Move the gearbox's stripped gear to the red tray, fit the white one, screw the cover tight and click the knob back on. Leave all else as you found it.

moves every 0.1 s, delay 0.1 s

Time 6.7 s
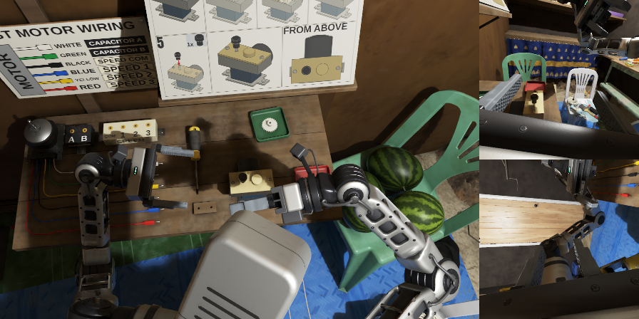C566 R496695310406532491527589538044e596720280 L472720334599507491491509401110e410769290

R512533527521506472500
R514532528521506472500
R515531528522506472500
R515531528522506472500
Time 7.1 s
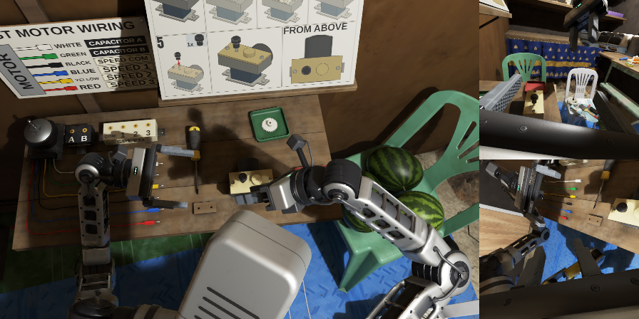C566 R502709322428568515562554557044e596709282 L472720334599507491491509401110e410769290

R514531529521506473500
R510535529518505476500
R504539528514504481500
R497540523509502489500
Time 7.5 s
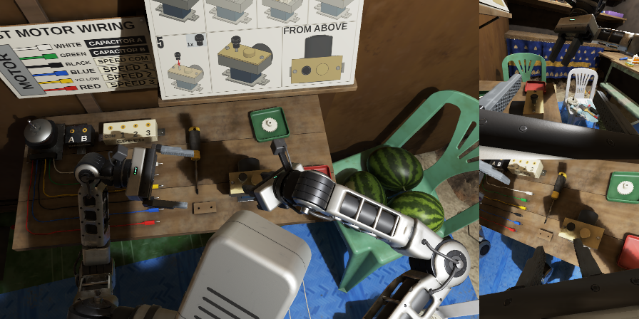C566 R507724334460582541579509561044e593703285 L472720334599507491491509401110e410769290

R492537517504501496500
R491531512
R493524509
R496513505
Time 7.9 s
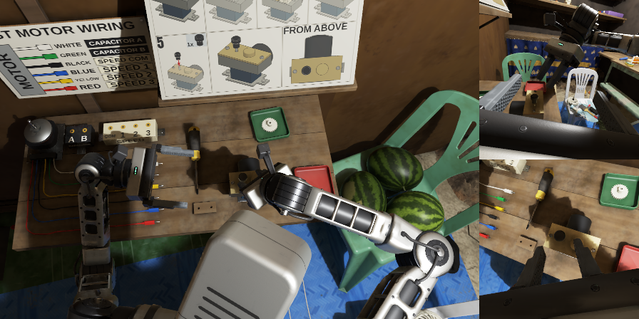C566 R505739342466582546580500560044e589709289 L472720334599507491491509401110e410769290

hold
hold
hold
hold
R497505503
